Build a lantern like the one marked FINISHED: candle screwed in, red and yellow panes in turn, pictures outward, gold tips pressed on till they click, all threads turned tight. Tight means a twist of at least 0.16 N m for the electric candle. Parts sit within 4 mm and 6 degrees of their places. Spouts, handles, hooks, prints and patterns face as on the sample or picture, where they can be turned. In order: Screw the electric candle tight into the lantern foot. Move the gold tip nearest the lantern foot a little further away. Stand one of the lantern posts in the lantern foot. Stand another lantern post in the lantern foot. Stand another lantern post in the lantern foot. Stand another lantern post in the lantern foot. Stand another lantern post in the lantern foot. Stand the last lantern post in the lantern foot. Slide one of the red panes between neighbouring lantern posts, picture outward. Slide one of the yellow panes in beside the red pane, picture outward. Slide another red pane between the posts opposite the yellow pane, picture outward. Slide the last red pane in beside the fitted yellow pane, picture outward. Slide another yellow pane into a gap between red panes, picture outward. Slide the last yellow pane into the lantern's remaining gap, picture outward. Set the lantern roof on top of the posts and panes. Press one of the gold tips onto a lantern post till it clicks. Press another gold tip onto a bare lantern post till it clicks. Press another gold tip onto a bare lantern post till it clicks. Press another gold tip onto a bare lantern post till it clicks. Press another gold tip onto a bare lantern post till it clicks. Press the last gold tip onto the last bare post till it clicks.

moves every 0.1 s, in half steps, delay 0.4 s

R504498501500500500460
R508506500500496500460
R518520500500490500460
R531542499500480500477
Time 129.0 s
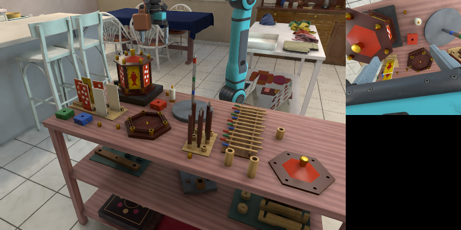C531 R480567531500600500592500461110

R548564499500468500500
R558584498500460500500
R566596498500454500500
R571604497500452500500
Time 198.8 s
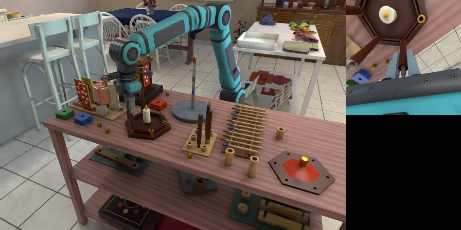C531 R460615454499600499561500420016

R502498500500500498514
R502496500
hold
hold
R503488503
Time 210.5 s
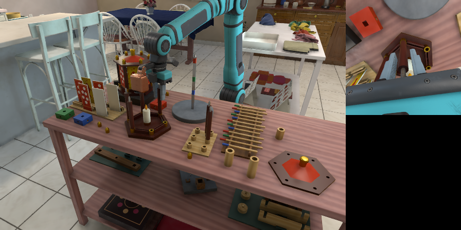C531 R487616484500600500573500432030

R509380496500498500500
R519382490500496500510
R544404472500492500500
R570430451500486500500
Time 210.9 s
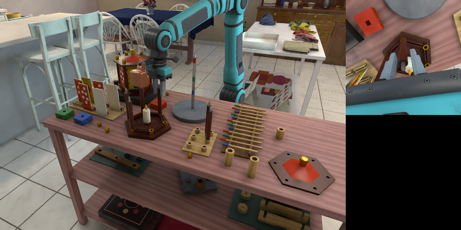C531 R487610484500600500573500432030

R595462432500480500500
R606484421500478500500
R612502418500476500500
R615508417500476500500
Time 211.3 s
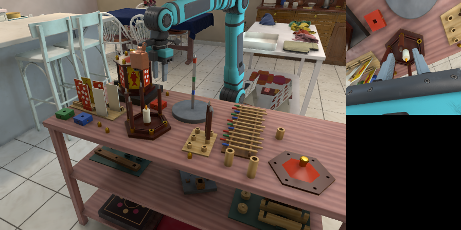C531 R489591482500600499574500433040

R615512415500476500500
R615512415500476498500
R612518418500478498500
R607524423500478498500
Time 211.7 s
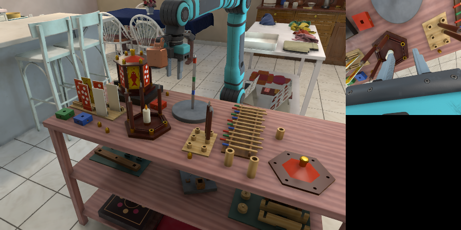C531 R505587470499600500582500442040

R585536440498482500500
R559546459498488500500
R530538478
hold
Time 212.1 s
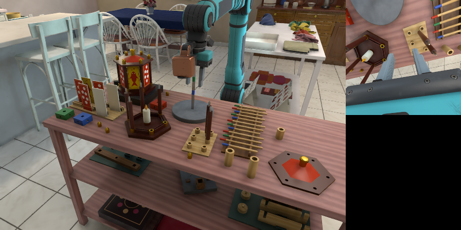C531 R524589456499600500589501454040

R504504499
hold
hold
hold
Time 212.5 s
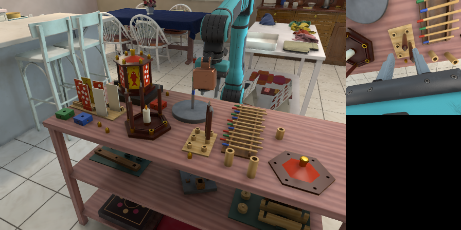C531 R535596448499600500592501461040

hold
R498498501
hold
hold
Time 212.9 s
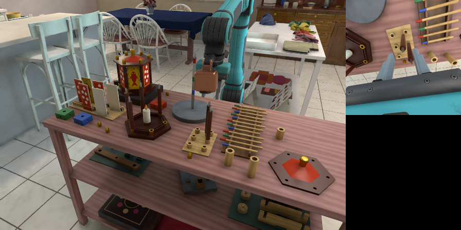C531 R536597448500600500592500461040

hold
R501498502
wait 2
R501514502
R501532502
R501552502
R501564502
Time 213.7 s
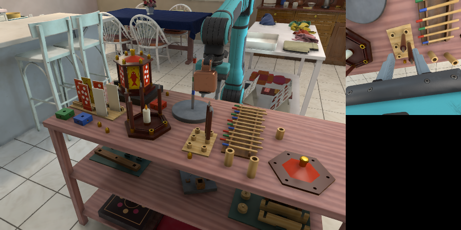C531 R536597448500600500592500461040

R502568500
R501570502
R501558502
R500544502
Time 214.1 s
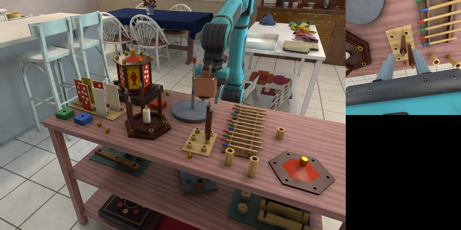C531 R536603448500600500592500461040

R500526502
hold
hold
hold
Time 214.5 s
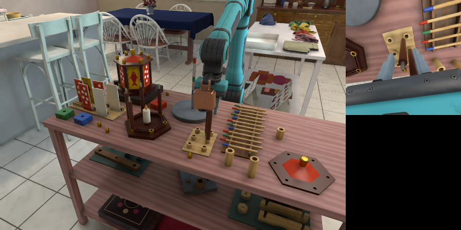C531 R536614448500600500592500461040

R501498502500500500460
hold
hold
hold
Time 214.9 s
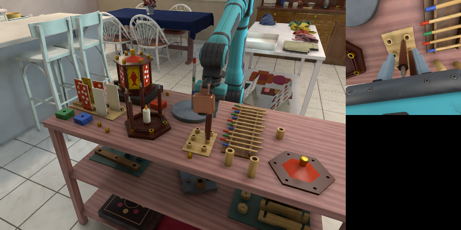C531 R536616448500600500592500461040

hold
hold
R500486500
R500466500
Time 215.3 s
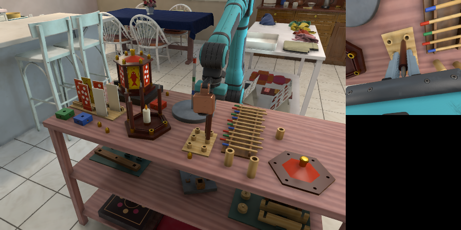C531 R536616448500600500592500461016

R500436502
R500408502
R483398504500502500500
R458404504500506500500
R425430504500510500500
R394458505500514500500
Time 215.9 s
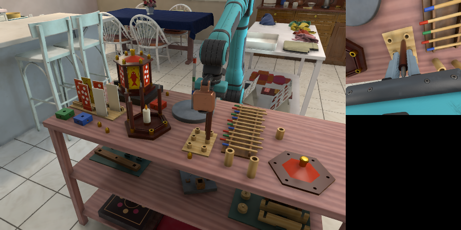C531 R536612448500600500592500461016

R373482506500516500500
R362500508500518500500
R360508509500520500500
R360512509500520502500
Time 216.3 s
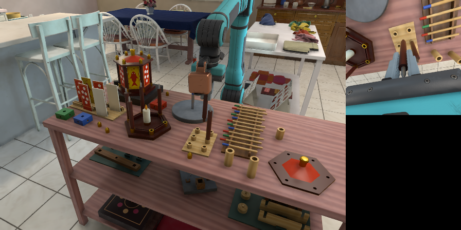C531 R530597448500600500591500459016

R362516508500520502500
R366522509500518502500
R385530507500516502500
R414542506500512502500
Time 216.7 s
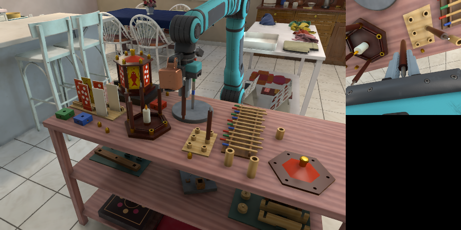C531 R512596448501600500588499452016

R448542504
R477528503
hold
hold
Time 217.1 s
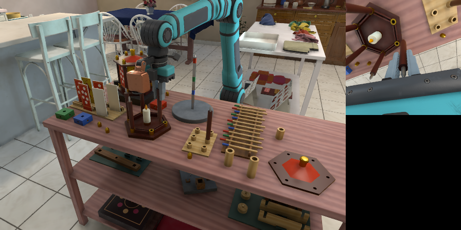C531 R486600450500600499581499441016

hold
hold
hold
hold
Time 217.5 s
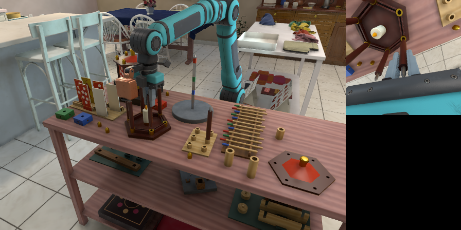C531 R479605450500600499579500439016

R504496499
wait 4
R503506503
R503514503
R504520501
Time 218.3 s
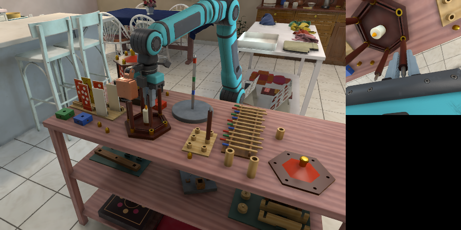C531 R480605450500600499579500439016

R504522501
R504522501
R502520500
R502512500
R502508500
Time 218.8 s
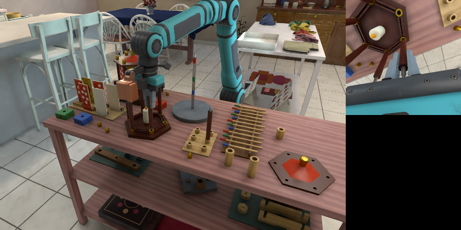C531 R480608450500600499579500439016

hold
hold
hold
R502516500
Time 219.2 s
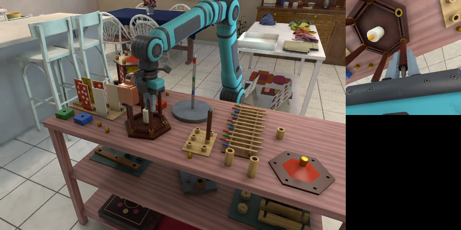C531 R480611450500600500579500439016

R502530500
R502542500
R502544500
R502534500
hold
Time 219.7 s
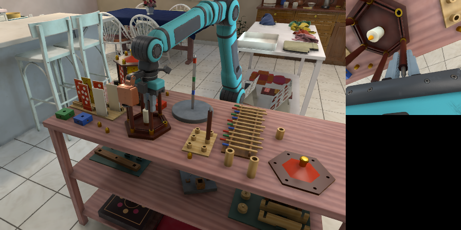C531 R480612450500600500579500439016

R504526501502500499500
hold
hold
hold
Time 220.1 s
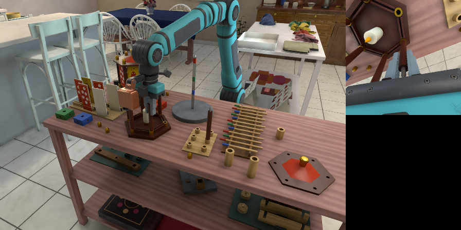C531 R480615450499600499579500439016

R502508500
R502500500500500498514
R504498501
R504496501
hold
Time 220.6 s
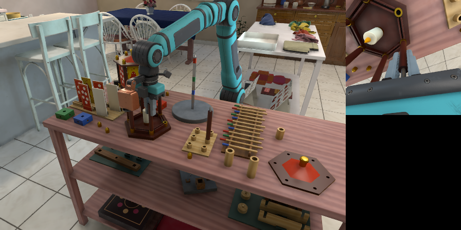C531 R480616450499600500579500439016

R503488503
R501476502
R502454500
R502422500
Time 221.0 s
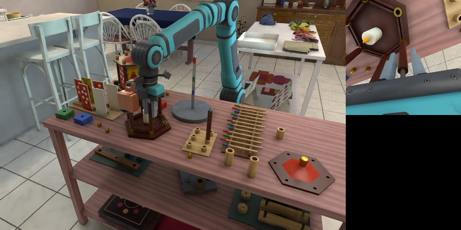C531 R480616450500600500579500439030

R504398501
R508384500
R517384498500498500510
R543400492500494500500
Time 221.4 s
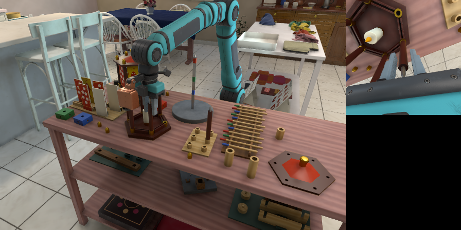C531 R480614450500600500579500439030

R574424485500490500500
R605456476500484500500
R622480472500482500500
R633498471500480500500
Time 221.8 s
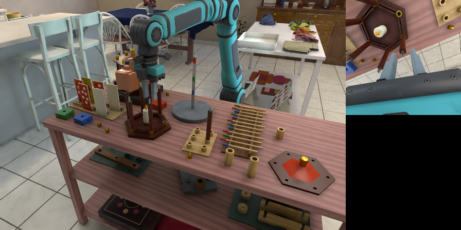C531 R481596450500600500579500439033

R635506471500480500500
R635510471500480500500
R633512471500480500500
R631518470500482500500
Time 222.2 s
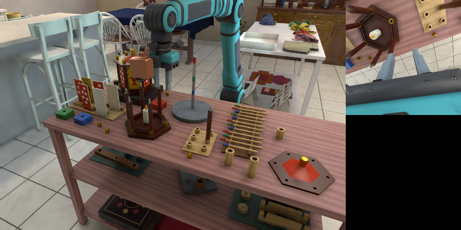C531 R495587446500600500584500445040

R624522474500482500500
R597536480500486500500
R567544487
R534536494499496498500
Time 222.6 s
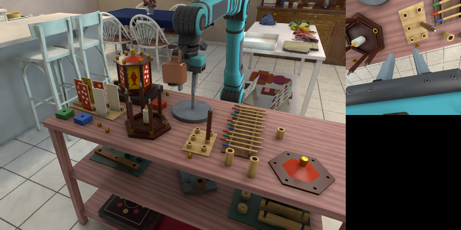C531 R516588441500600500589500455040

hold
hold
hold
hold
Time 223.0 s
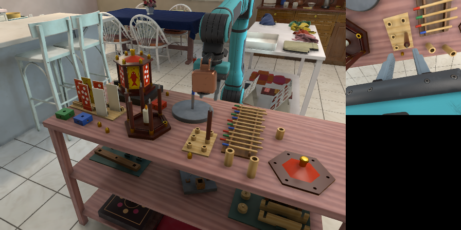C531 R534594438499600500593501463040

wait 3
R500498502
hold
hold
R500514502
R498532501
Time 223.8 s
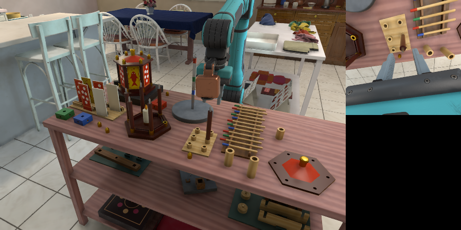C531 R535597437500600500593500463040

R498552501
R500564502
R501570502
R501570502
R501560502
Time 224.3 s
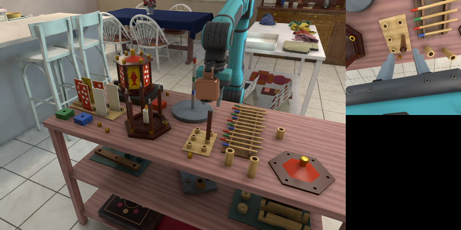C531 R535600437500600500593500463040

R502546500
R502526500
hold
R500502502
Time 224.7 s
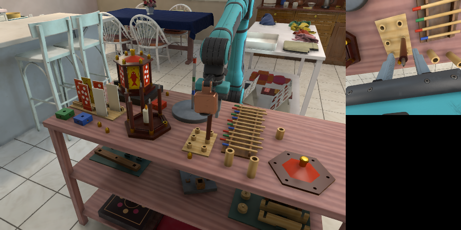C531 R535611437500600500593500463040

hold
R500498502500500500460
hold
hold
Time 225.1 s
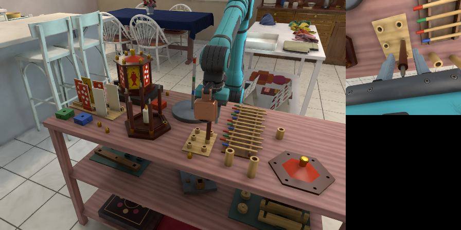C531 R535616437500600500593500463040

hold
hold
hold
R501486502
R501466502
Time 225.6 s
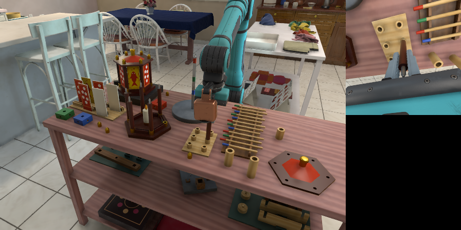C531 R535616437500600500593500463016

R497438505500498500500
R487416509500494500500
R468412523500486500500
R438422543500476500500
R411446561500466500500
R394468573500458500500
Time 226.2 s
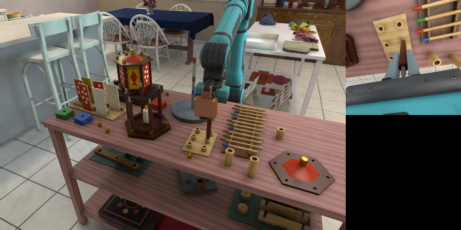C531 R535612437500600500593500464016

R384488579500452500500
R381498582501450502500
R382504580500452502500
R387510577500454502500
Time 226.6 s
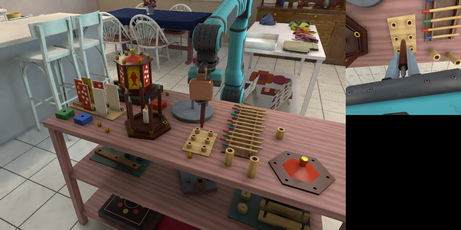C531 R527600442500600500597500475016

R403520567500462500500
R430536551502472500500
R459538531501482502500
R482528516
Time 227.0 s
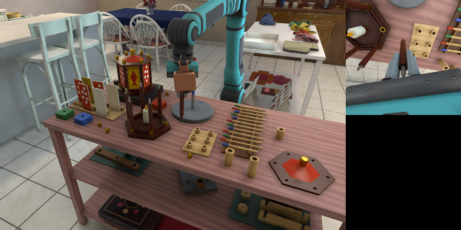C531 R508599455500600500600500502016

hold
hold
hold
hold
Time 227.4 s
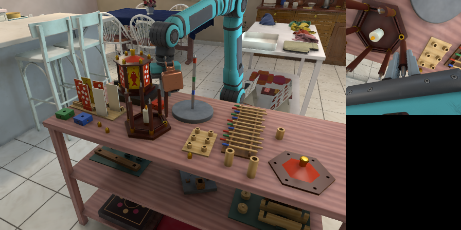C531 R494604464501600500598500520016

hold
hold
R502496499
hold
hold
R504498501
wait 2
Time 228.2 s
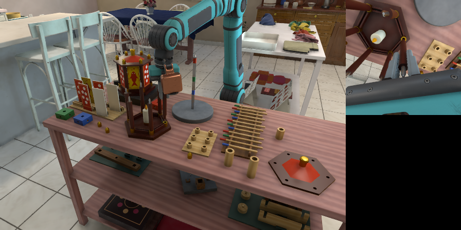C531 R493605465500600500598500522016

R501506502
R501514502
R501520502
R503522503
R503522503
R503520503
